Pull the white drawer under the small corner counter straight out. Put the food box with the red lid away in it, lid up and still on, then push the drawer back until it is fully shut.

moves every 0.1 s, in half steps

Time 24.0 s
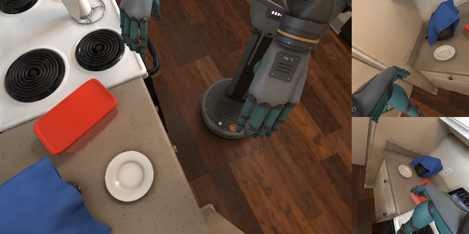C571 R480613350500600500462500407096t515488623i521606624m504606625r487607622l472604602e495577438 L535599290500600500538500593096t515512623i521394624m504394625r487393622l472396602e612558302

R504498502 L504500502r500501500
R494502496500502500500t500506501i500494501m500494500r500494500l500496502 L502506502502498502500t500494501i500506501m500506500r500506500l500504502
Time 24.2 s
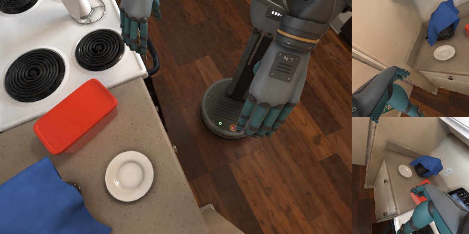C571 R479613350500600500462500408096t515488623i521605624m504606625r487606622l472604602e495577438 L535599290500600500538500593096t515512623i521395624m504394625r487394622l472396602e612558302

R479506485500504500500t500511501i500489501m500488500r500488500l500491504 L500514502506492506500t500489501i500511501m500512500r500512500l500509504
R462512469500508500500t500508501i500488501m500488500r500488500 L498528500511486511500t500488501i500512501m500512500r500512500
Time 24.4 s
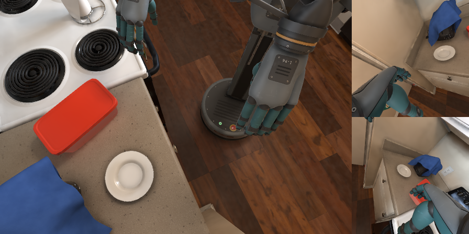C571 R476614347501600500460500408086t515496624i521596626m504598625r488598622l472598605e493577436 L535601290497600503534498594086t515504624i521404626m504403625r487402622l472402605e612559301

R445518456500512502500t500506500i500495500m500495500r500495500 L496542500517482513500t500488500i500512500m500512500r500512500
R435522449498514502500t500501500i500501500r500497500l501497502 L496548500519480515500t500488500i500511500m500512500r500512500l501505503
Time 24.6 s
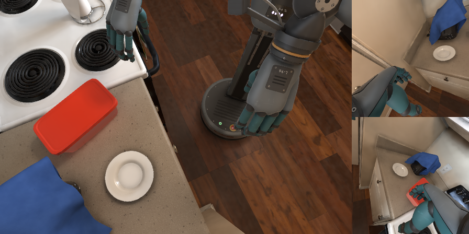C571 R469616342500600500456500410080t515499624i521593626m504594625r488594622l472596606e488577431 L534606290491599510527493596071t515497624i521411626m504410625r488410622l472405606e612562300

R431522447498516502500t500511501i500496500m500498500r500498500 L496550502519478517500t500498500i500499500m500501500r500505500l501507503
R431520449498516502500t500503500i500498500 L496550504519478519500t500486500i500506500m500504500r500505500l501510502
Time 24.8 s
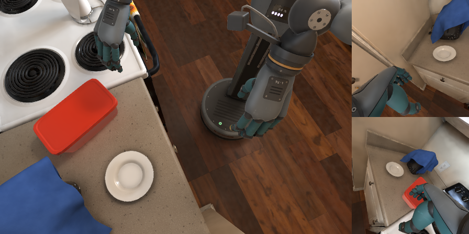C571 R463618337500600500452500413078t515501625i521594626m504594625r488593622l472595607e483581425 L533611290485598515521489597065t515493624i521413626m504413625r488414622l472408608e613565297

R435518451498514502500t500509500i500496500m500497500 L496546502519480517500t500498500i500503500m500503500l500506501
R435518453500514504500t500497500i500501500m500499500 L496546502519480515500t500497500i500503500m500505500r500503500l500503500
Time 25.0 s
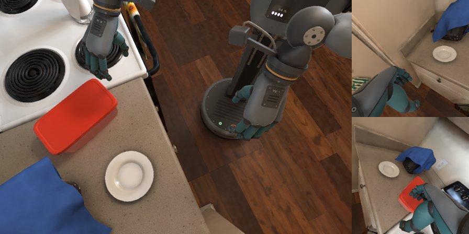C571 R455621331500600499447500415072t515505625i521591626m504592625r488593622l473594608e477588417 L531616291477595520515483597057t515487625i521416626m504414625r488416622l473414609e614569295

R435520455500516502500t500497500e465624403 L496546502517480515500t500496500i500502500m500502500e505526488
R435524453498516500500 L496546502517480517500t501480497i500509499m500504499l500501500
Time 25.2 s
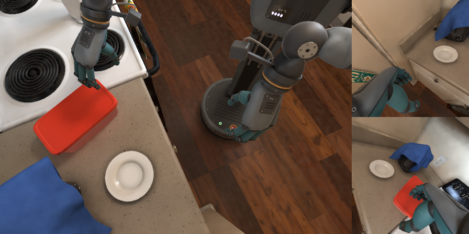C571 R446624325501600499441500420074t515503625i521592626m504592625r488593622l473593608e473602407 L530622291468591525507476597054t515486625i521417626m504416625r488417622l473415609e615572294

R435520447500514504500 L496548504519480517500t500498500i500501500m500501500
R433520447500514504500 L496550504521478517500t500507500i500499500
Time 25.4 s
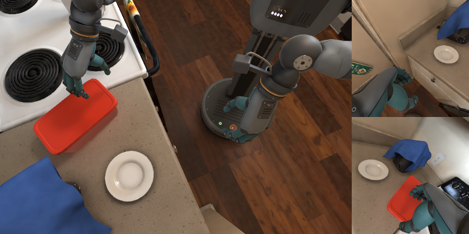C571 R438627319500600499436499423075t515502625i521592626m504592625r488593622l473593608e472608397 L529628291460587529501468595045t515479624i521420626m504418625r488417622l473415609e616576292

R433518447500514504500 L496552504521478517500
R437518452500514504500 L496554506519478517500
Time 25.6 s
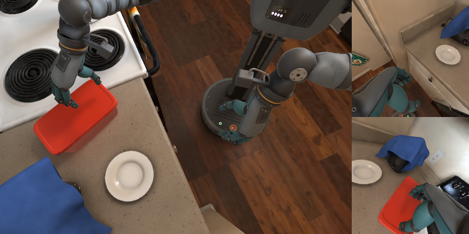C571 R430629313500600499432500426075t515502625i521592626m504592625r488593622l473593608e473611388 L528634292452581532495461592054t515487624i521418626m504417625r488417622l473415609e617581291

R447514460498512504500 L496554504519476517500
R458510469498510504500 L494554504521478519500
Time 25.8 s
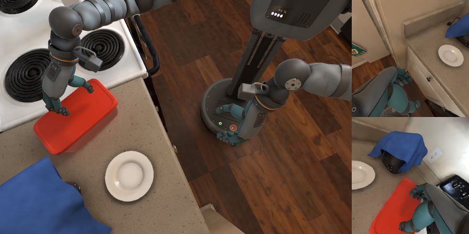C571 R425631309500600499429499430075t515502625i521592626m504592625r488593622l473593608e473611380 L526640292443575533490453588055t515488624i521418626m504417625r488417622l473415609e618586289

R471504478 L494552506521478519500e509546493
R483500485500504502500 L496552506519476517500e502540496
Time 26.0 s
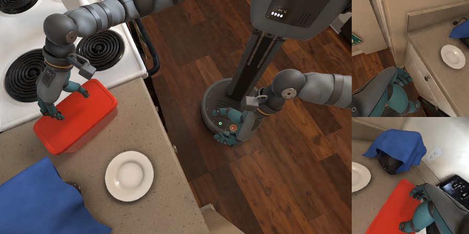C571 R422632306499600499428499431075t515502625i521592626m504592625r488593622l473593608e474610376 L525645292435568534486446583055t515488624i521418626m504417625r488417622l473415609e619591289

R492498493 L496554506519476517500
L494554504521478519500
